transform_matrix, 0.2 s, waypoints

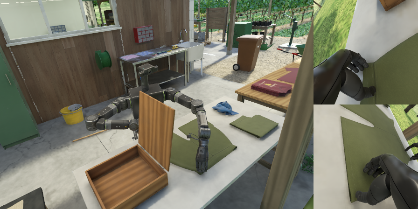R 387 -74 25, 4 0 -100, 29 96 1, 50, tips 15 14 124, 21 79 126, 4 80 125, -12 80 122, -28 82 109. L 735 176 25, 7 8 -99, -76 65 0, 49, tips 15 -15 124, 21 -79 125, 4 -79 125, -12 -80 122, -28 -82 109. Base. Camera 1528 -271 982, -86 21 -47, 28 96 -9
right matrix: -0.957 0.288 0.037 0.387 0.288 0.958 -0.004 -0.074 -0.036 0.007 -0.999 0.025; gripper: 0.050; thumb: 0.015 0.014 0.124; index: 0.021 0.079 0.126; middle: 0.004 0.080 0.125; ring: -0.012 0.080 0.122; little: -0.028 0.082 0.109
left matrix: -0.650 -0.757 0.070 0.735 -0.753 0.653 0.077 0.176 -0.104 -0.002 -0.995 0.025; gripper: 0.049; thumb: 0.015 -0.015 0.124; index: 0.021 -0.079 0.125; middle: 0.004 -0.079 0.125; ring: -0.012 -0.080 0.122; little: -0.028 -0.082 0.109
base: 0.000 0.000 0.000

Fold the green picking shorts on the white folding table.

right matrix: -0.957 0.288 0.037 0.387 0.288 0.958 -0.004 -0.074 -0.036 0.007 -0.999 0.021
left matrix: -0.650 -0.757 0.070 0.735 -0.753 0.653 0.077 0.176 -0.104 -0.002 -0.995 0.023; index: 0.021 -0.079 0.126; middle: 0.004 -0.080 0.125; little: -0.028 -0.082 0.110
